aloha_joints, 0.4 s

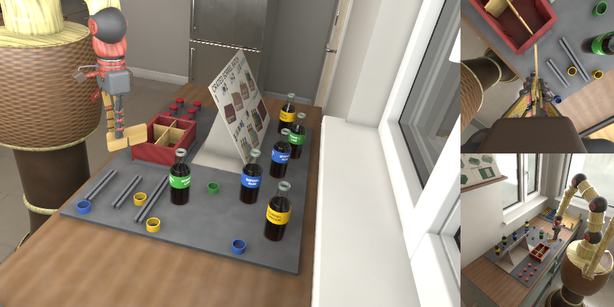R joints 34 12 45 107 0 15 -81, 373 -230 161, 0 0 -100, 73 -68 1, 3. Torso joints 411. Base. Camera 747 -1034 649, -7 84 -53, 99 14 9
[0.595, 0.209, 0.791, 1.870, 0.001, 0.262, -1.421, 0.02, 0.411, 0.000, 0.000, 0.000]

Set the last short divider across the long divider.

[0.481, 0.159, 0.778, 1.915, -0.002, 0.281, -0.997, 0.00, 0.411, 0.000, 0.000, 0.000]
